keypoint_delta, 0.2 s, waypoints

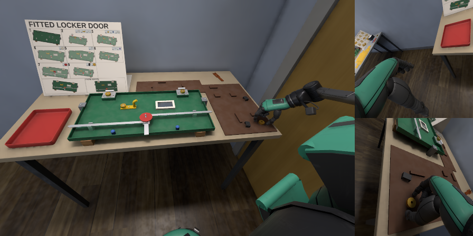R 435 482 486, 0 100 0, -93 0 37, 23, tips 15 20 124, 15 73 125, 6 44 74, -10 40 66, -21 40 59. L -522 238 27, 0 100 1, 76 1 -65, 96, tips 15 12 123, 21 -106 124, 4 -106 125, -13 -107 122, -28 -104 102. Base. Head -30 40. Camera 497, 4 70 71, 100 -5 0

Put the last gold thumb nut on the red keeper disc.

R500500500495499502505499498t500505500i500495500m501500500r500500500l499500499 L500500500 B500500500 E500500
